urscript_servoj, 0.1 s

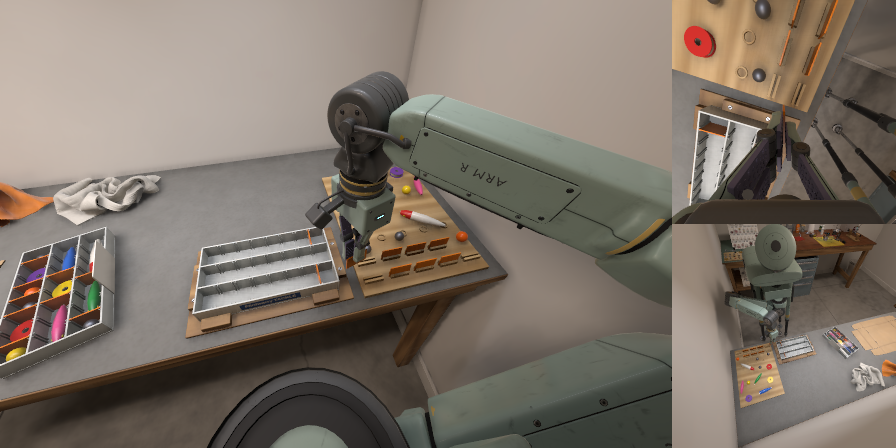R joints 99 111 -61 132 -56 96 -68, 497 -124 900, 0 -1 -100, -95 -32 0, 2. Torso joints 530. Base. Head -14 46. Camera 234 -19 1261, 67 -17 -72, -24 -97 0
servoj([1.7199, 1.9291, -1.0700, 2.3065, -0.9770, 1.6712, -1.1864])
rq_move(252)
set_torso([0.530])
set_base([0.000, 0.000, 0.0000])
set_head([-0.2454, 0.8035])

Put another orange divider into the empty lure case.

servoj([1.5928, 1.9099, -1.0688, 2.3068, -0.9867, 1.6817, -1.3590])
rq_move(255)
set_base([0.000, 0.000, -0.0002])
set_head([-0.2443, 0.8029])
